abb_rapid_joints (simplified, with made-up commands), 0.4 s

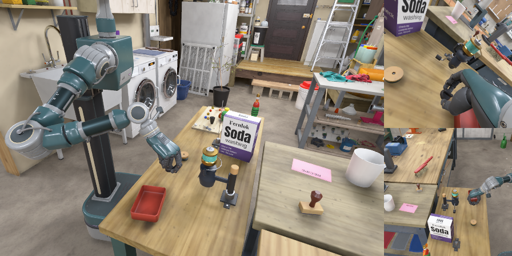R joints -23 57 17 133 -145 76 -136, 398 -341 64, 0 0 -100, 96 -28 0, 23, tips 14 28 124, 24 66 125, 6 66 125, -10 42 56, -22 42 51. Torso joints 607. Camera 539 -923 558, -10 87 -49, 99 14 5
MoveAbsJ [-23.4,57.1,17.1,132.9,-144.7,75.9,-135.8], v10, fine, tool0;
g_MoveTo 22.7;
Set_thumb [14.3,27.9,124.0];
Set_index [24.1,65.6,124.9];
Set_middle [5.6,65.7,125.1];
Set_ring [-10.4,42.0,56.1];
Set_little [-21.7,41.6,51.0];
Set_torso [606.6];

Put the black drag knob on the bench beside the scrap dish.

MoveAbsJ [-25.4,52.8,11.9,129.8,-152.3,70.6,-135.2], v150, fine, tool0;
g_MoveTo 8.1;
Set_thumb [14.9,41.4,120.3];
Set_index [23.2,60.1,123.5];
Set_middle [5.5,58.0,122.2];
Set_ring [-10.6,42.2,55.9];
Set_little [-21.3,41.6,51.0];
